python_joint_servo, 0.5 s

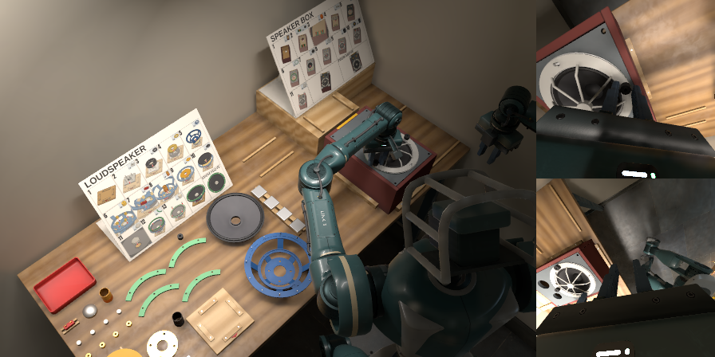R joints 122 56 -96 104 -67 106 116, 409 -272 313, -1 -1 -100, -92 -40 1, 26. L joints 94 3 -89 60 93 -92 55, 541 -17 165, 1 -1 -100, 4 100 -1, 23. Torso joints 380. Base. Camera -392 448 1430, 58 -8 -81, -14 -99 0
right.servo_j([2.126, 0.984, -1.672, 1.809, -1.177, 1.858, 2.026])
right.gripper.move(0.026)
left.servo_j([1.641, 0.052, -1.557, 1.046, 1.621, -1.612, 0.958])
left.gripper.move(0.023)
torso.move(0.380)
base.move(0.000, 0.000, 0.000)

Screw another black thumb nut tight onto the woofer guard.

right.servo_j([2.127, 0.982, -1.671, 1.807, -1.176, 1.860, 2.026])
left.servo_j([1.644, 0.052, -1.559, 1.042, 1.628, -1.611, 2.081])
torso.move(0.379)
